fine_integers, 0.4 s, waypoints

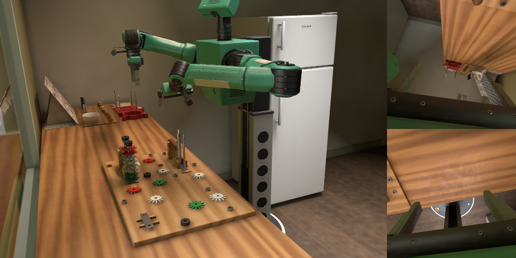R 493 -86 310, 0 0 -100, 0 -100 0, 110. L 397 245 267, -5 -77 -64, 100 -1 -7, 110. Base. Camera 768 1620 580, -30 -91 -30, -94 33 -4
49350,-8644,30970,31400,-7,-37,11000,39687,24454,26736,16947,17399,-8720,11000,0,0,0

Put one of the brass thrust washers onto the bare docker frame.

49356,-8642,30999,31388,-4,-31,11000,36230,32237,20218,22725,16813,-5602,11000,-1,-1,-3
